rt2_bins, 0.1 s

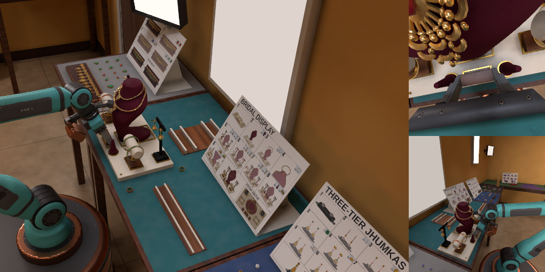R 308 144 56, 39 14 -91, 34 -94 0, 65. Camera 473 -1267 1125, 12 79 -60, 99 -11 6

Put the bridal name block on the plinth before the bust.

0 128 128 125 128 128 128 127
